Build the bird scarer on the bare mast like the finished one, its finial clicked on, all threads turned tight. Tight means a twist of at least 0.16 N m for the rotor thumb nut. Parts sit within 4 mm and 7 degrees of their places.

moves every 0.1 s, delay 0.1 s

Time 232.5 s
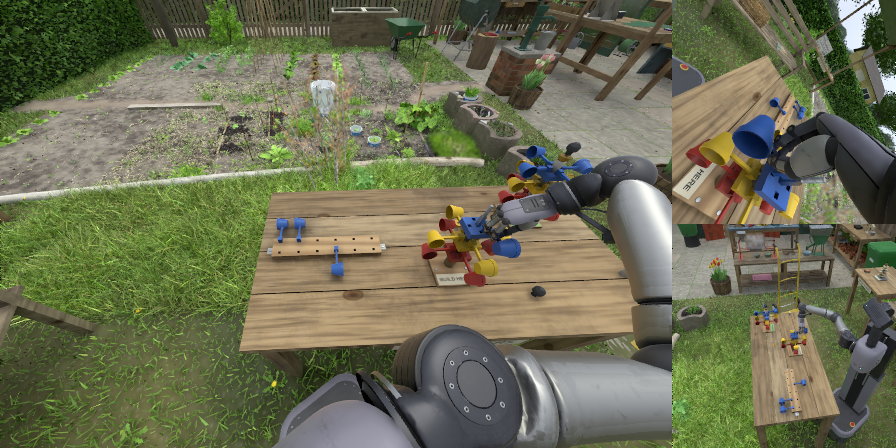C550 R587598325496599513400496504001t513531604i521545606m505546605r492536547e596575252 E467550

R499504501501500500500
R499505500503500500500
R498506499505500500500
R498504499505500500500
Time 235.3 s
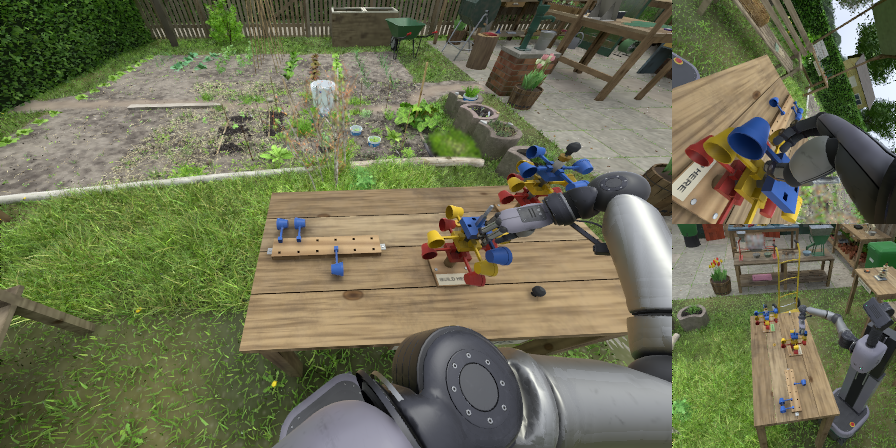C550 R587601324493598519400492502022t512522604i520557606m505556605r492534555e595577250 E467550

R484475497499500499500
R471486504
R453500515498499499500
R438510523
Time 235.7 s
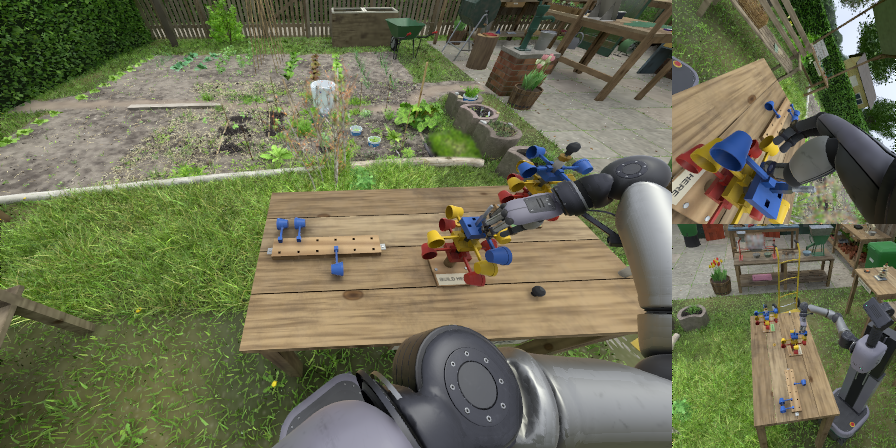C550 R582594324494598518400493503022t512522604i520557606m505556605r492534555e596576251 E467550

R427516528498498500500
R422518530498498500500
R420519531498498499500
R419520531497498499500
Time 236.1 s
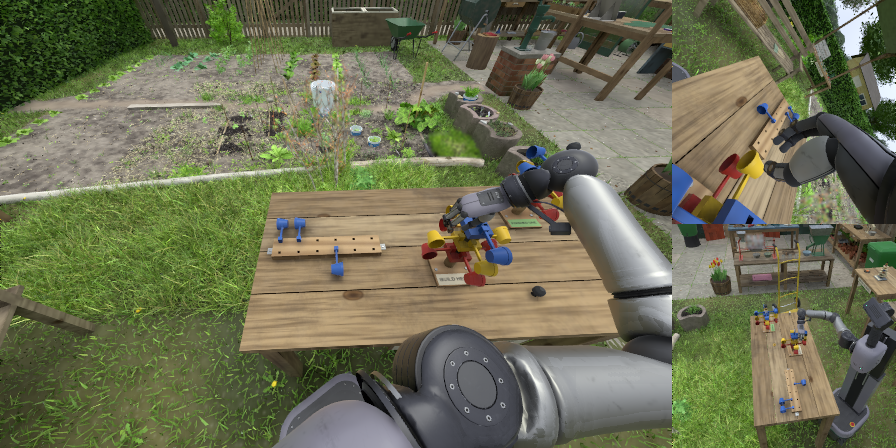C550 R561599332494599515400494501022t512522604i520557606m505556605r492534555e596575259 E467550

R419521531497499499500
R419522530497499499500
R419524530497500500500
R420525529497500500500
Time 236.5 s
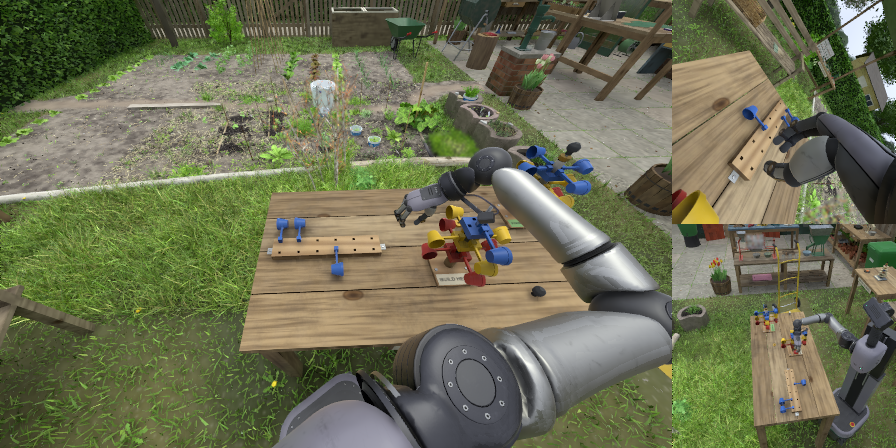C550 R537606342496599512400496499022t512522604i520557606m505556605r492534555e592572276 E467550

R420527529496500499500
R421528529496501499500
R421530528495501498500
R421532528494502498500
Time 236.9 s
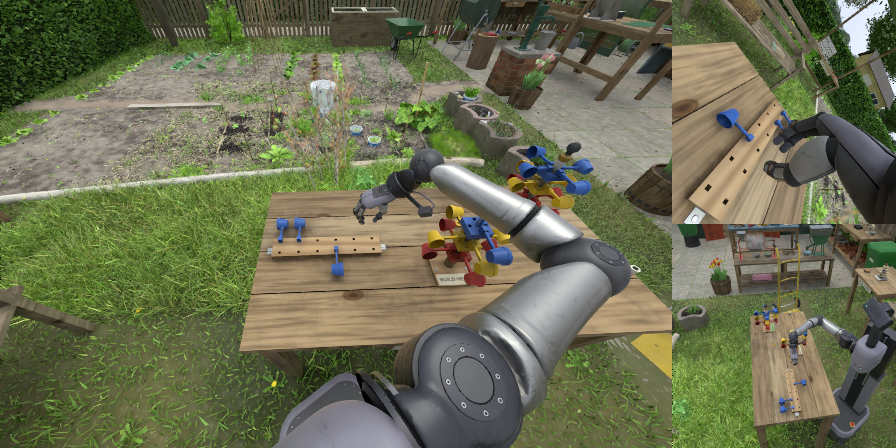C550 R510615352497600506400497500022t512522604i520557606m505556605r492534555e582571296 E467550

R421532527493501498500
R421530528493501498500
R420527528493499498500
R422523528493497498500
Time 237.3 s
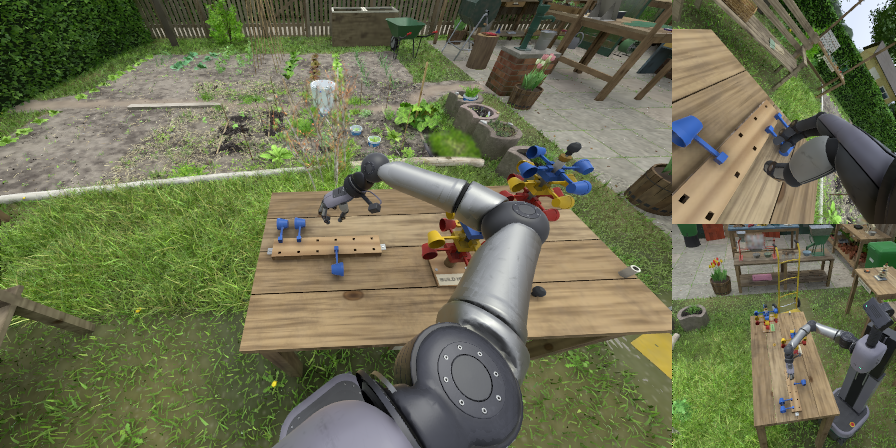C550 R489623359499600499400499501022t512522604i520557606m505556605r492534555e563571314 E467550

R431524524494496499500e424514531
R444527519496497499500e434518521
R463528513498498500500
R480527507499499500500
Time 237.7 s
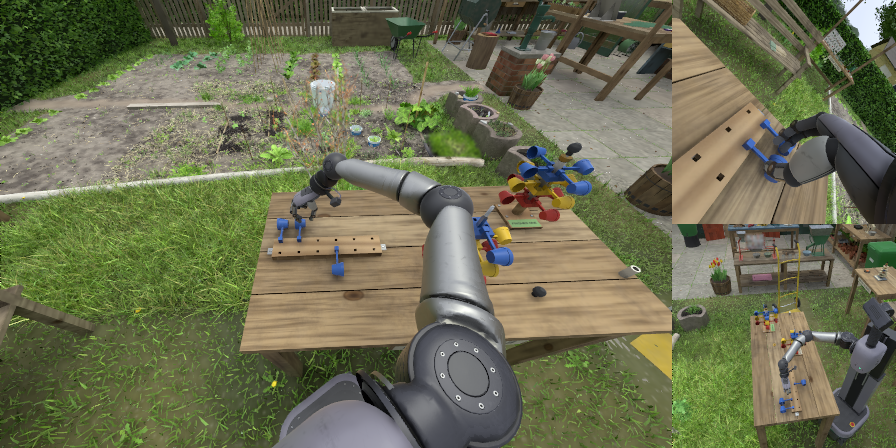C550 R467633367501600491400500497022t512522604i520557606m505556605r492534555e542576322 E467550

R491519503
hold
hold
hold
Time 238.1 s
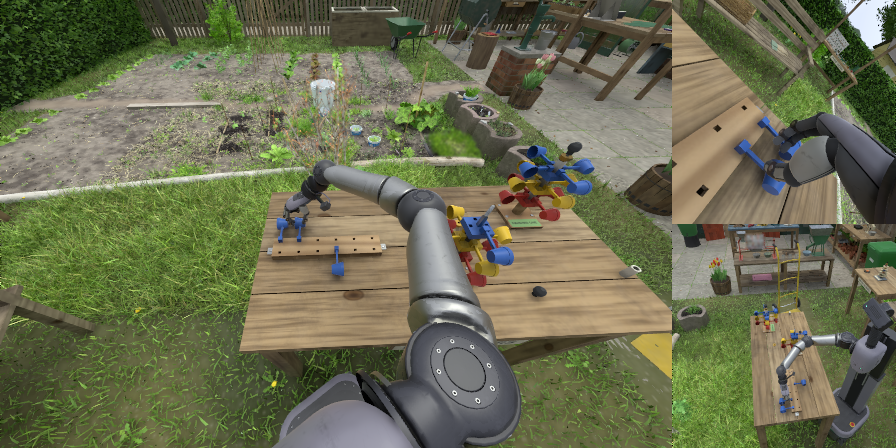C550 R465637368501600491400500497022t512522604i520557606m505556605r492534555e538578323 E467550

hold
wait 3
R501498498
hold
hold
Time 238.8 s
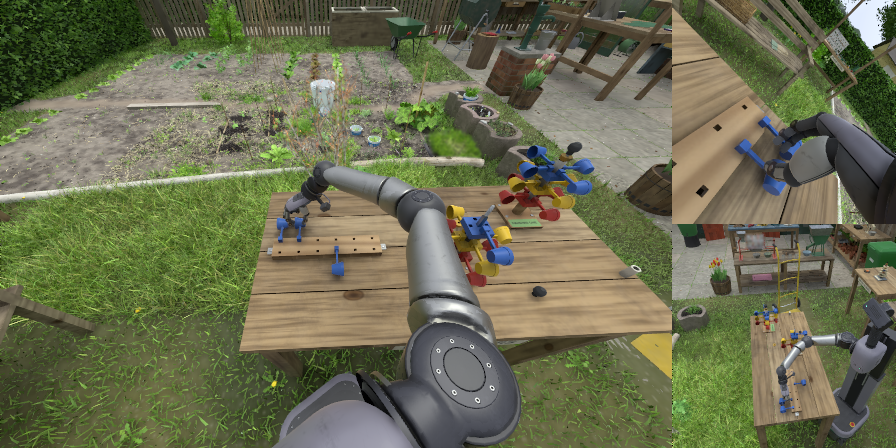C550 R465637368500600491400500497022t512522604i520557606m505556605r492534555e538578323 E467550

hold
hold
R499506499
R499514498t500502500i500497499m500498500
R499521498t501503499
